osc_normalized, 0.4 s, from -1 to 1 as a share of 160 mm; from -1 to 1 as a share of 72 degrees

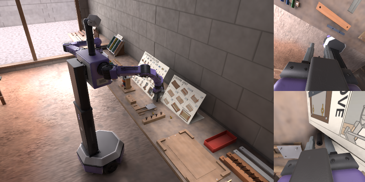R 550 -310 39, -1 0 -100, 100 3 -1, 34. L 329 500 254, 0 0 -100, 17 -98 0, 34. Base. Camera -543 -1534 1131, 48 70 -52, 82 -57 -1

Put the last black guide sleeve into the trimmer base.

[-0.003, -0.003, 0.001, 0.000, 0.000, 0.000, 1.00, 0.000, 0.000, 0.000, 0.000, 0.000, 0.000, 0.28, 0.000, 0.000, 0.000]
